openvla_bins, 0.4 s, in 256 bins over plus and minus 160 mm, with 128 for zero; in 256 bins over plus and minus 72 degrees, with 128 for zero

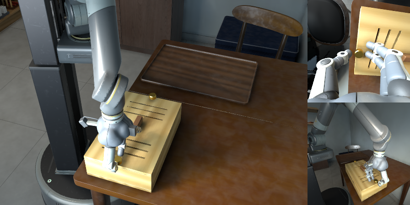R -113 173 1064, 0 76 65, 26 -63 73, 39, tips 0 -32 176, 30 29 178, 0 30 178, -30 125 157. Base. Camera 936, 1 -77 -64

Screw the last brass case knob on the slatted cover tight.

128 128 128 128 128 128 42 128 133 128 128 122 128 128 123 128 128 128 128 128 128 128
